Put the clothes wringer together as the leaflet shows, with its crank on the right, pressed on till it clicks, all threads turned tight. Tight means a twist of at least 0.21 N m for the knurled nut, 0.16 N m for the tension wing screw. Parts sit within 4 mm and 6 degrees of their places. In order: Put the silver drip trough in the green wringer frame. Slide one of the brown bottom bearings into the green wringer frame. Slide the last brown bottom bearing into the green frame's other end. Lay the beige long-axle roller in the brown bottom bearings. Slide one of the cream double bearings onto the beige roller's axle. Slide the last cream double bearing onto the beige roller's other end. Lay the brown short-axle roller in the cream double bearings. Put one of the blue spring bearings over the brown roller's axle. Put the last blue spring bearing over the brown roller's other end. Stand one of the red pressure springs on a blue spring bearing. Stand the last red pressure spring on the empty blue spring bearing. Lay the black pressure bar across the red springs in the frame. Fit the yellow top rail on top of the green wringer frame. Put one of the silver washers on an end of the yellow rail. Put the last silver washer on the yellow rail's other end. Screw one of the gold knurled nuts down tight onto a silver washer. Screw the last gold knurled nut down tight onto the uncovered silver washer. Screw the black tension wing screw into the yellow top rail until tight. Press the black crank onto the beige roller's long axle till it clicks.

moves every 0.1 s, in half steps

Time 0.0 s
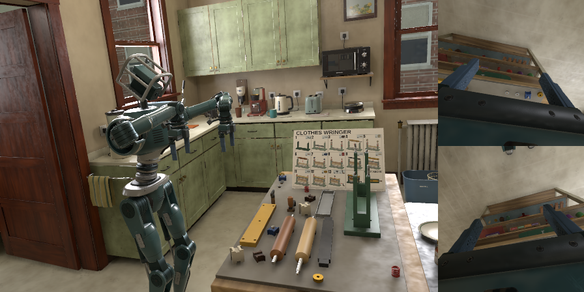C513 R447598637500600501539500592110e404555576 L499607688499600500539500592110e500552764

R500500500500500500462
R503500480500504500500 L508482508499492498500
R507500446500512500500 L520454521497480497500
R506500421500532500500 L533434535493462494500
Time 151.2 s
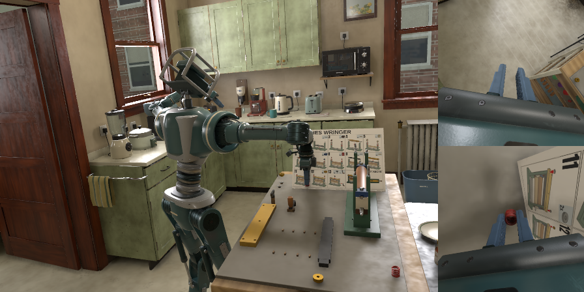C513 R590649649500600500536500593020e567571581 L497568814559577526541500409020e400558779

R527394482
R539388472
R554394462
R564402454
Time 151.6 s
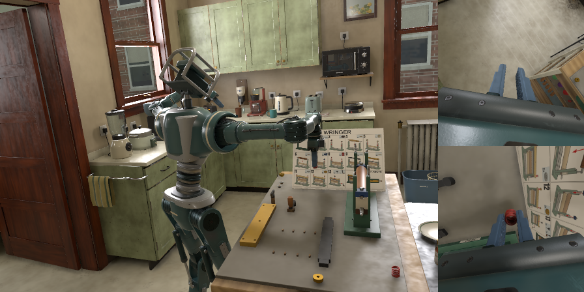C513 R600623642500600501536499593020e564567576 L497568814559577526541500409020e400558779

R572406447498500500500e498478500
R574410448e504474509
R576412448
R577412446
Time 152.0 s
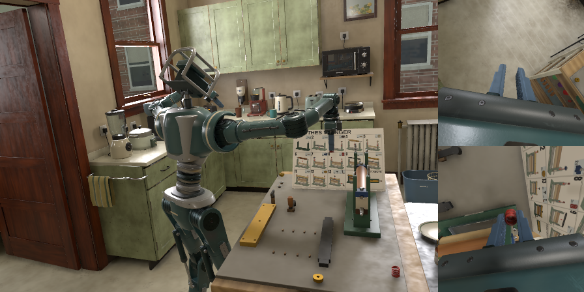C513 R614605632500600501536500593020e564562577 L497568814559577526541500409020e400558779

R577412446
R577418446
R579448445
R578484447
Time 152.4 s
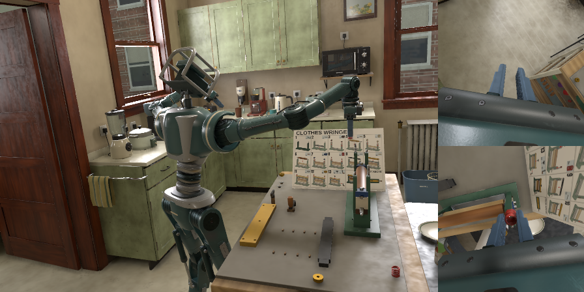C513 R633588618499600501535499594020e568556586 L497568814559577526541500409020e400558779

R561508459
R537518474496502499500
R517514490
R507504497499500498500
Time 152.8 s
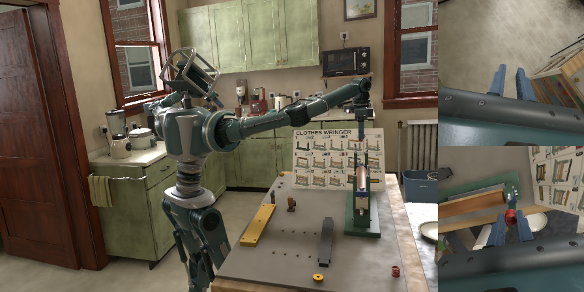C513 R640591614499600500536500593020e570555593 L497568814559577526541500409020e400558779

hold
hold
R500516500
R498534500500500502500
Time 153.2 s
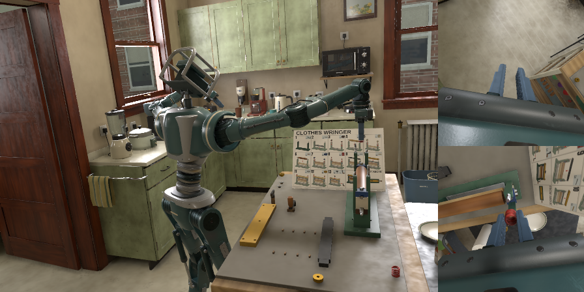C513 R640593614500600500536500593020e570556592 L497568815559577526541500409020e400558779

R498560500
R500578502
R500586500
R498580500
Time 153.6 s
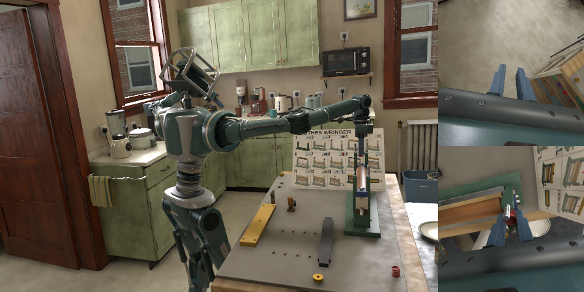C513 R640610613499600499536501593020e570562589 L497568814559577526541500409020e400558779

R498558500e500512492
R500534502
R500514502
R498508500
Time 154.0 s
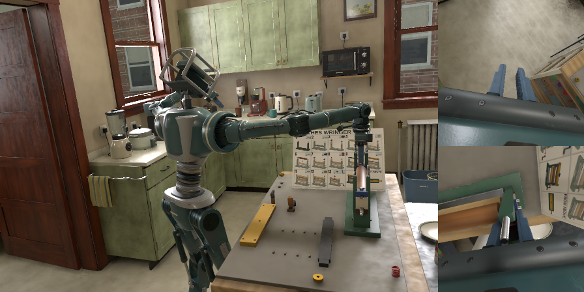C513 R639617614499600500536501593020e569564587 L497568814559577526541500409020e400558779

R500504498
hold
hold
R500502500500500502518
hold
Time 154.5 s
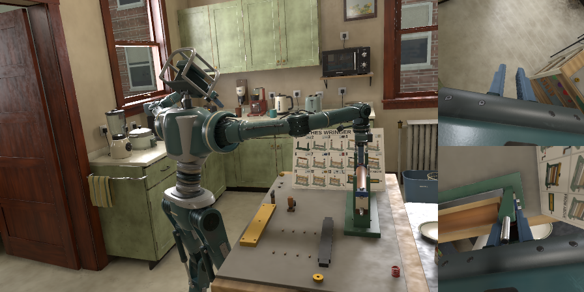C513 R639617614499600500536500593020e570564587 L497568814559577526541500409020e400558779

R500502500500500500500
hold
hold
hold
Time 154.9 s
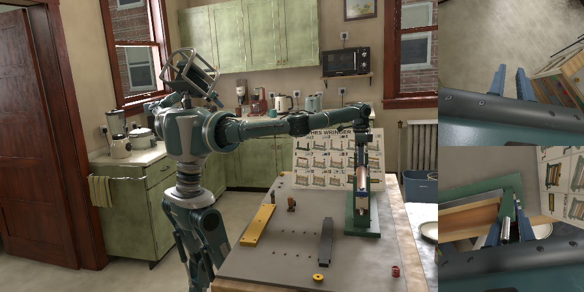C513 R639617614499600500536501593029e570565587 L497568814559577526541500409020e400558779

hold
R500500500
R500484500
R502456500
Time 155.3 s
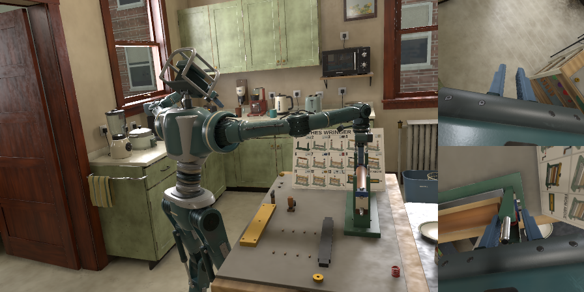C513 R639616614499600500536501593038e570564587 L497568814559577526541500409020e400558779

R502428500
R500408500
R502402492499508498500
R512406476499520498500
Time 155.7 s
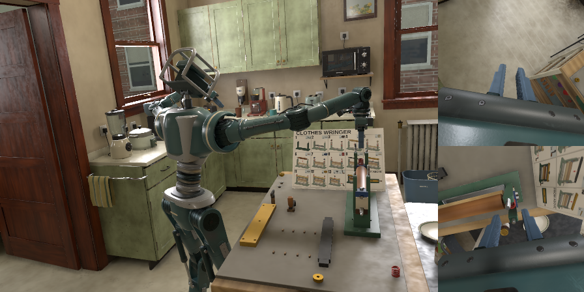C513 R640597613500600500538500592038e570558590 L497568815559577526541500409020e400558779

R516430469499538498500
R513464472499556496500
R511490478499568494500
R510498484500572492500
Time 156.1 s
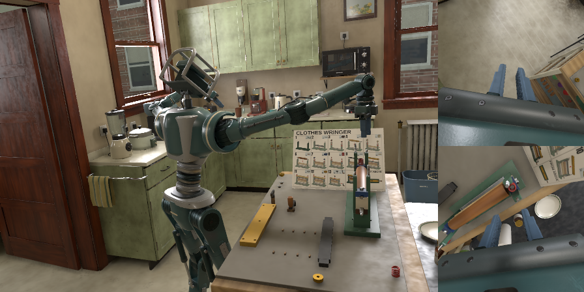C513 R642587608502600499565500576038e570553594 L497568815559577526541500409020e400558779

R508500485502572492500
R507500487504570493500
R507500487504570493500
R507500487504572493500
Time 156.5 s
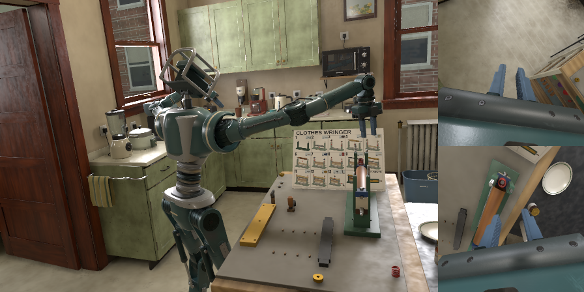C513 R644587605507600498595494531038e569554591 L497568814559577526541500409020e400558779

R508500485504572491500
R510500486506570491500
R510500486506570491500
R508500483506568493500
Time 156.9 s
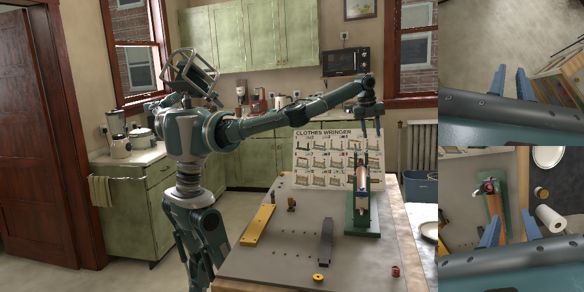C513 R646587601512599496595487471038e569555589 L497568814559577526541500409020e400558779

R509500481508554494500
R509500481505536495500
R508500485503520497500
hold
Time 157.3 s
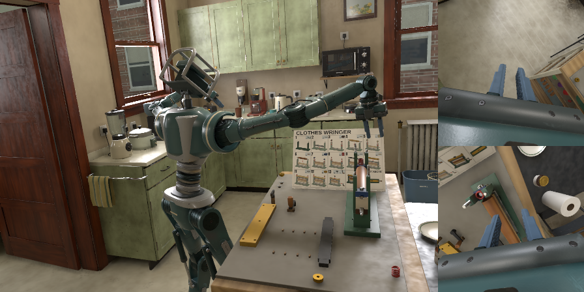C513 R648587597515599496581486444038e569555588 L497568814559577526541500409020e400558779

hold
R500500500
hold
B497498499
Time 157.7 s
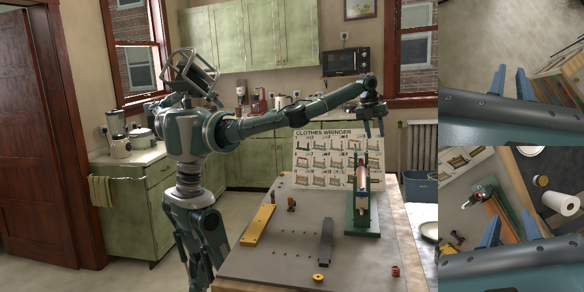C513 R648587597515599496581485443038e569555588 L497568814559577526541500409020e400558779

B488492497
B476485495
B465478493
B457473491
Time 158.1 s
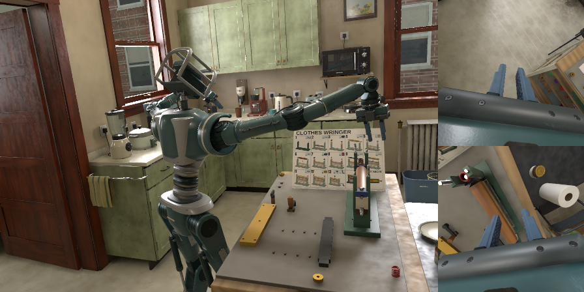C513 R643587581515599496580485442038e564555577 L495569801559577525539500408020e398558769

B452470490
B452470490
B456472490
B463476492
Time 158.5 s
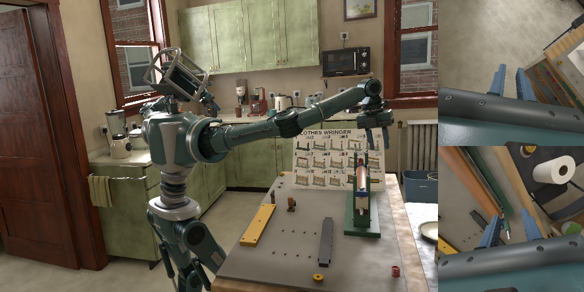C513 R632587552515599496578486440038e554555550 L492568776560576524536500407020e394558748

B472483494
B485491497
B494496498
B492494498
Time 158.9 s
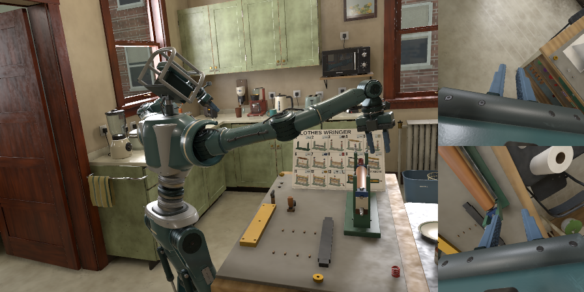C513 R629587543515599496578485439038e549555539 L491569769560577523536500407020e391558739

R501502502 B482487496
B471479493
B463473491
B458470490
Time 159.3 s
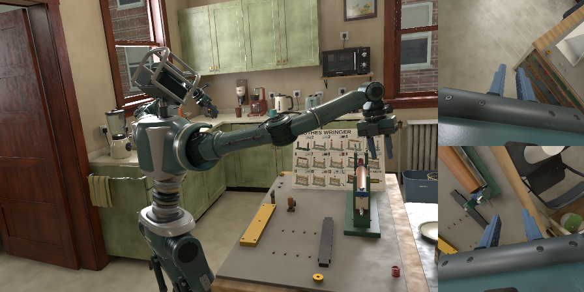C513 R622587523515599495576486437038e543555524 L489568752561577522533500406020e389558727

B456469490
B457469490
B462472491
B469477492
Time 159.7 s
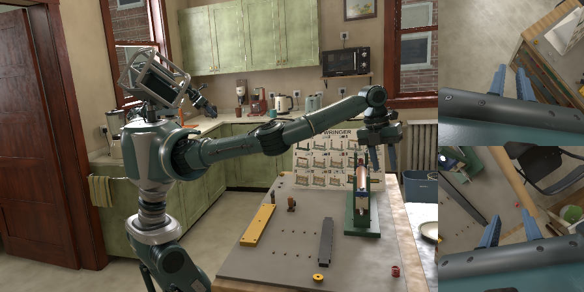C513 R612587497515599495575486435038e533555500 L485568729561576520531500405020e385558707

B477484494
B487491497
hold
hold
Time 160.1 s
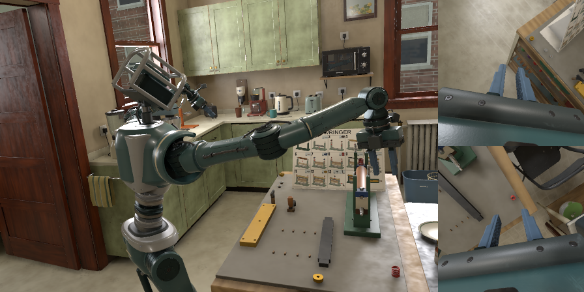C513 R609587490515599495574486434038e529555491 L484568724561576520530500405020e384558700

hold
hold
hold
hold
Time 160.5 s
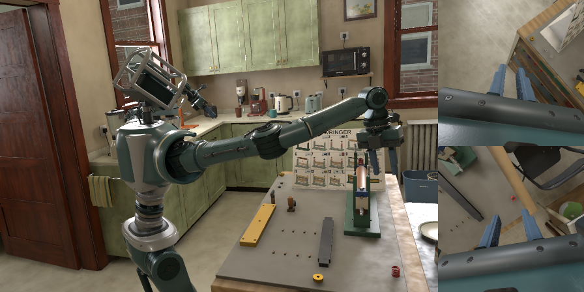C513 R609587490515599495574486434038e529555491 L485568724561577519530500405020e384558700

hold
R502500482502518499500
R504500464505538495500
R505500462508554492500
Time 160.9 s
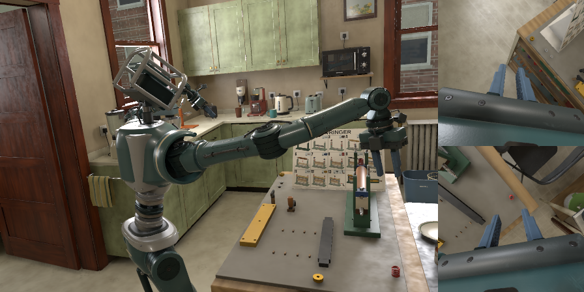C513 R610587486516599494560486421038e529555491 L485568724561577519530500405020e384558700

R504500468509566490500
R504502474511572490500
R503506478511570488500
R503524480511566488500
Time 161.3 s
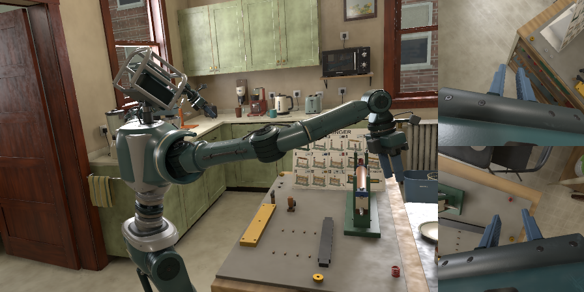C513 R610589480521598492511490401038e528556488 L485568724561577519530500405020e384558700

R502546482511558490500
R503574488508540494500
R501594494505524497500
R501602496505518497500
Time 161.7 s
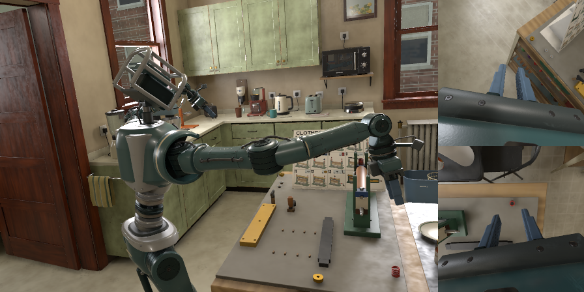C513 R611606478522597491483495402038e525563482 L485568724561577519530500405020e384558700

R500602498505516497500
R500602498505516497500
R501600496503516497500
R501598496503514497500
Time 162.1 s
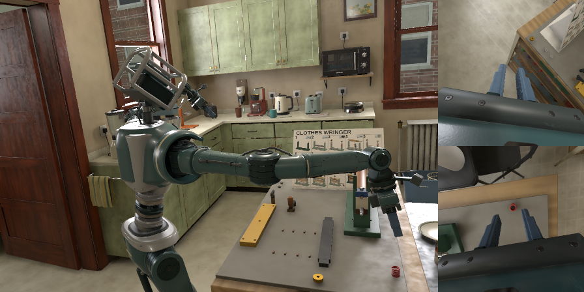C513 R611628477524597490471498404038e523570479 L485568724561577519530500405020e384558700

R500590498504514499500
R500568498502510499500
R500544498500506498500
R498520500
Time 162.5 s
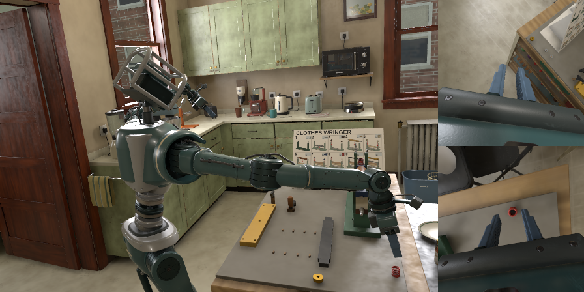C513 R611642476524597490464500407038e524574480 L485568724561577519530500405020e384558700

hold
hold
hold
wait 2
R500518500
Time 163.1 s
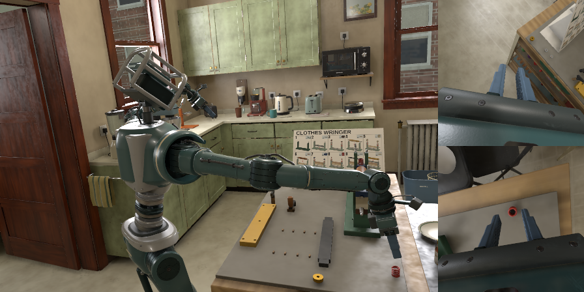C513 R611642476524597490464500407038e524574480 L485568724561577519530500405020e384558700

R500538500
R500548500
R502548500502500500500e510508517
R500540500e513506515
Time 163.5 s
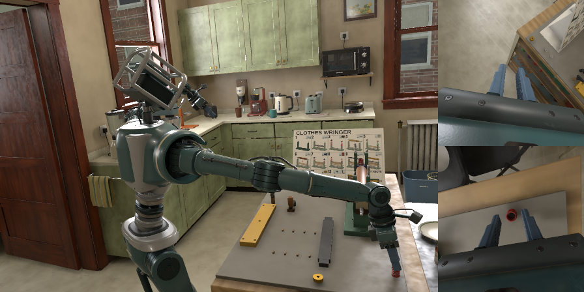C513 R611652476524597491464500407038e525577483 L485568724561577519530500405020e384558700

R500530500e506510510
R500522500
R500512500
hold
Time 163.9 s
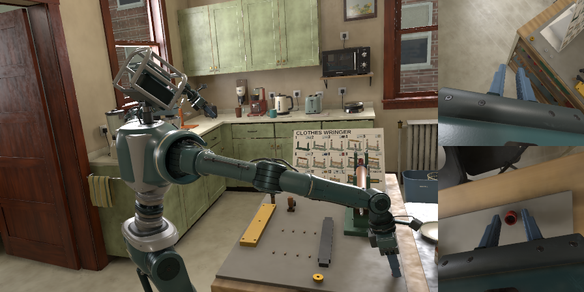C513 R611656476524597491464500407038e526579484 L485568724561577519530500405020e384558700

R500502502
hold
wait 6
R500500500500500500497
hold
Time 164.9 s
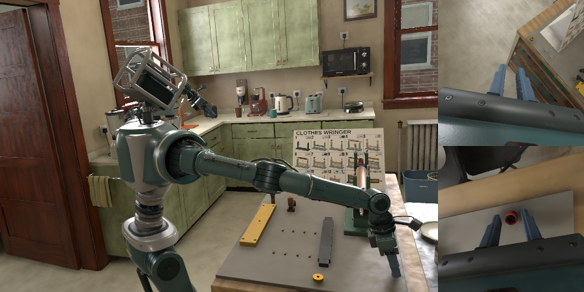C513 R611656476524597491464500407037e526579484 L485568724561577519530500405020e384558700

hold
R500500500500500500497
hold
R500500500500500500497
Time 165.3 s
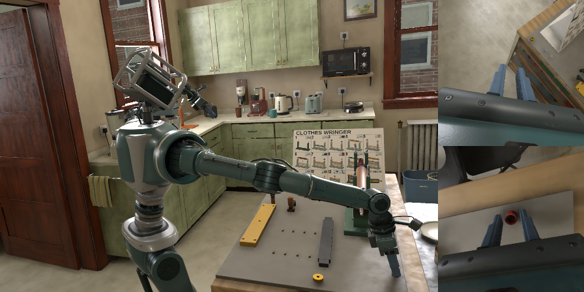C513 R611656476524597491464500407029e526579484 L485568724561577519530500405020e384558700

hold
R500500500500500500497
hold
R500500500500500500497
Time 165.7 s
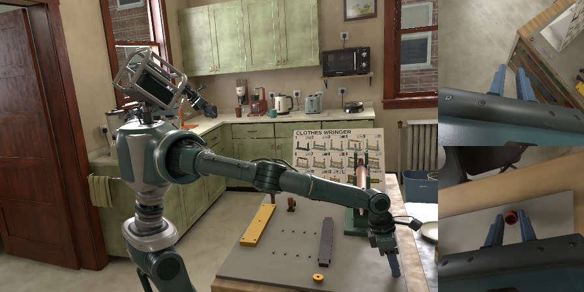C513 R611656476524597491464500407023e526579484 L485568724561577519530500405020e384558700

hold
R500500500500500500497
hold
hold
R500492502
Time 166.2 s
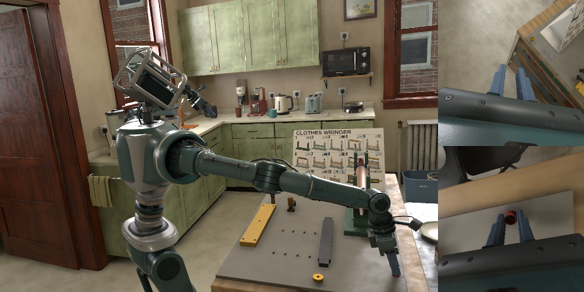C513 R611656476524597491464500407021e526579484 L485568724561577519530500405020e384558700

R500480502
R499452506
R501420515
R501396529
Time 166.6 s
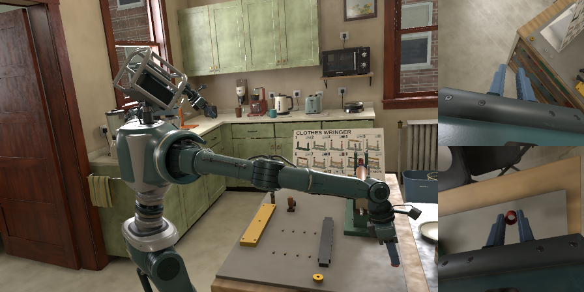C513 R611646478524597491464500407021e525575481 L485568724561577519530500405020e384558700

R502386546
R501388564
R501398581
R503406591
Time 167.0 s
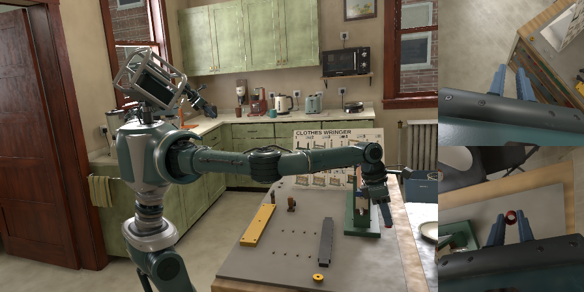C513 R611622492524597491464500407021e524568481 L485568724561577519530500405020e384558700

R504410596
R504410597
R504410597
R504412597500500500500e527456560
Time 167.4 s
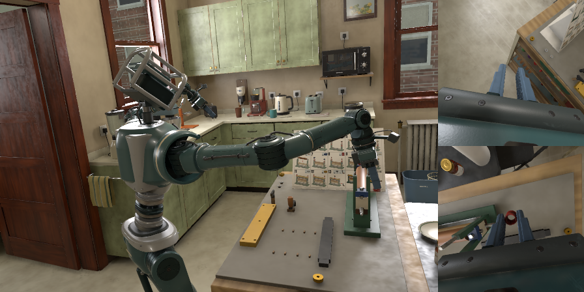C513 R612602513524597491464500407021e530562490 L485568724561577519530500405020e384558700

R504414597
R503434601
R504470604
R504500587
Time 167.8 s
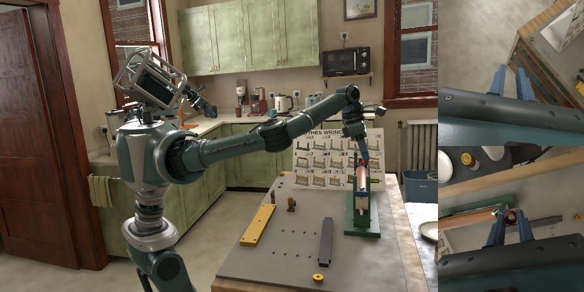C513 R613588535524597491464500407021e535554506 L485568724561577519530500405020e384558700

R503514556
R502514527
R502506511
hold
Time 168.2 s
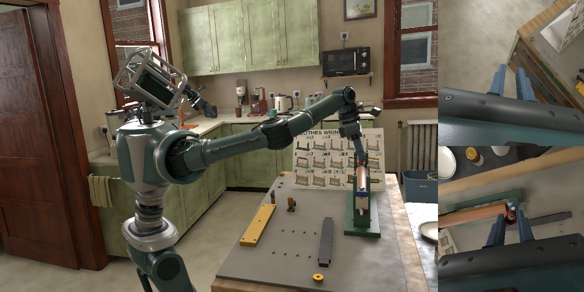C513 R613590543524597491464500407021e537554511 L485568724561577519530500405020e384558700

hold
hold
R498516500
R498534500
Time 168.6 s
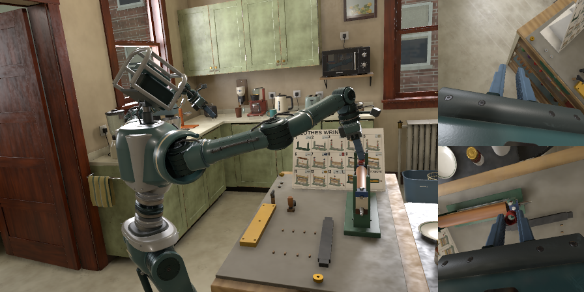C513 R613592544524597491464500407021e537555511 L485568724561577519530500405020e384558700

R500558500
R500578500
R500588500
R500584500
